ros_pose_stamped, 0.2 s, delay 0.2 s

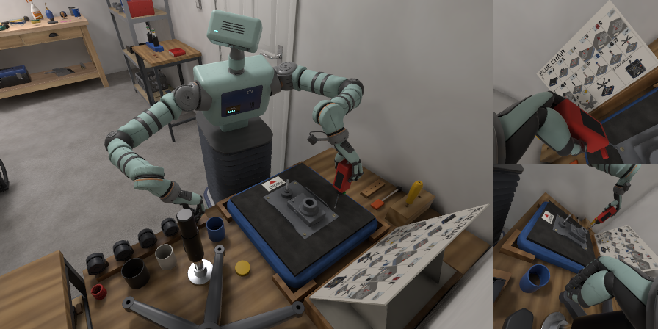R 537 -335 190, 0 0 -100, 34 94 0, 0, tips 10 36 103, 18 41 105, 3 42 105. L 661 134 275, 4 -2 -100, -92 -39 -3, 35, tips 2 -14 103, 19 -60 105, 5 -64 106. Base. Camera 1110 -380 839, -72 29 -64, 40 92 -3
right_pose: {position: {x: 0.5367, y: -0.3348, z: 0.1898}, orientation: {x: 0.172, y: 0.985, z: 0.001, w: 0.001}}
right_gripper: {position: 0.0000}
right_thumb: {thumb_x: 0.0100, thumb_y: 0.0358, thumb_z: 0.1028}
right_index: {index_x: 0.0180, index_y: 0.0412, index_z: 0.1050}
right_middle: {middle_x: 0.0029, middle_y: 0.0420, middle_z: 0.1051}
left_pose: {position: {x: 0.6614, y: 0.1336, z: 0.2751}, orientation: {x: -0.832, y: 0.554, z: -0.024, w: 0.004}}
left_gripper: {position: 0.0349}
left_thumb: {thumb_x: 0.0020, thumb_y: -0.0144, thumb_z: 0.1034}
left_index: {index_x: 0.0189, index_y: -0.0600, index_z: 0.1053}
left_middle: {middle_x: 0.0051, middle_y: -0.0638, middle_z: 0.1065}
base: {forward: 0.0000, left: 0.0000, turn_left: 0.000}

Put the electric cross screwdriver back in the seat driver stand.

right_pose: {position: {x: 0.5364, y: -0.3347, z: 0.1901}, orientation: {x: 0.171, y: 0.985, z: 0.000, w: 0.001}}
right_gripper: {position: 0.0002}
right_thumb: {thumb_x: 0.0093, thumb_y: 0.0370, thumb_z: 0.1023}
right_index: {index_x: 0.0181, index_y: 0.0392, index_z: 0.1047}
right_middle: {middle_x: 0.0031, middle_y: 0.0417, middle_z: 0.1042}
left_pose: {position: {x: 0.6606, y: 0.1334, z: 0.2765}, orientation: {x: -0.832, y: 0.554, z: -0.024, w: 0.004}}
left_gripper: {position: 0.0197}
left_thumb: {thumb_x: 0.0112, thumb_y: -0.0462, thumb_z: 0.0945}
left_index: {index_x: 0.0176, index_y: -0.0422, index_z: 0.0997}
left_middle: {middle_x: 0.0045, middle_y: -0.0505, middle_z: 0.1026}
base: {forward: -0.0001, left: 0.0001, turn_left: 0.000}
